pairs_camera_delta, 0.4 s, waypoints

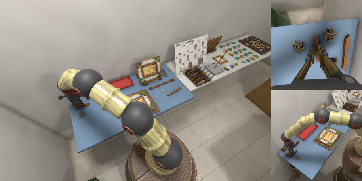R -463 125 977, 0 58 81, -39 -75 54, 12. Base. Camera 899, 1 -58 -81

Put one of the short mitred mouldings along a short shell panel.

position x=+9 y=-11 z=-16 rotation rx=+0.1 ry=-0.1 rz=-0.6 grip=-12 | base forward=+0 left=+0 turn_left=+0.0
